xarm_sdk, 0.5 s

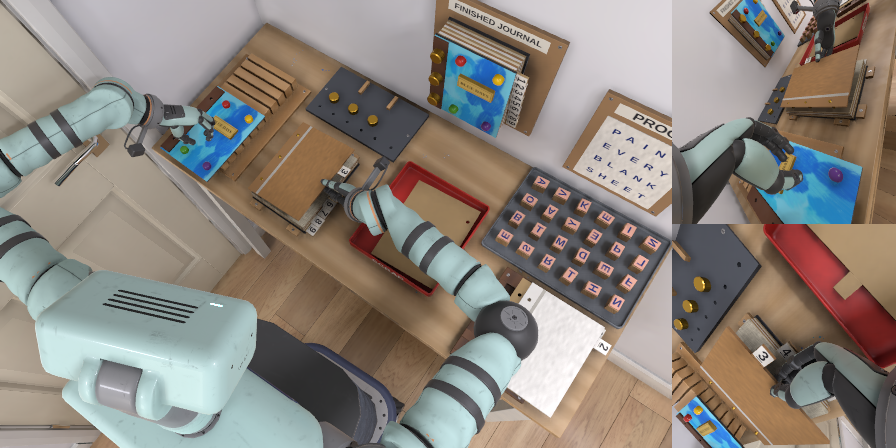R 476 149 69, 8 99 -15, 7 -16 -99, 0, tips 13 35 104, 20 45 105, 6 44 105. L 415 423 120, -1 0 -100, -83 55 1, 21, tips 13 -23 104, 20 -56 105, 5 -56 105. Base. Camera 163 -223 1029, 24 29 -92, 54 -83 -12
right.set_servo_cartesian([476.2, 148.5, 68.8, -98.6, -4.9, -3.9])
right.set_gripper_position(0)
right.move_thumb(13.1, 34.8, 103.5)
right.move_index(19.9, 45.2, 104.9)
right.move_middle(5.6, 44.1, 105.3)
left.set_servo_cartesian([414.8, 423.5, 119.5, 179.7, -0.2, -123.6])
left.set_gripper_position(218)
left.move_thumb(12.8, -22.7, 104.1)
left.move_index(20.2, -56.0, 104.7)
left.move_middle(5.4, -55.9, 104.7)
base.move(0.0, 0.0, 0.0)

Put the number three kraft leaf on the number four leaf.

right.set_servo_cartesian([475.7, 150.0, 66.0, -98.6, -4.9, -3.9])
right.move_thumb(17.5, 71.7, 78.5)
right.move_index(14.7, 24.2, 92.9)
right.move_middle(3.0, 23.5, 90.6)
left.set_gripper_position(219)
left.move_thumb(12.9, -22.3, 103.9)
left.move_index(20.2, -56.3, 105.0)
left.move_middle(5.3, -56.9, 104.6)
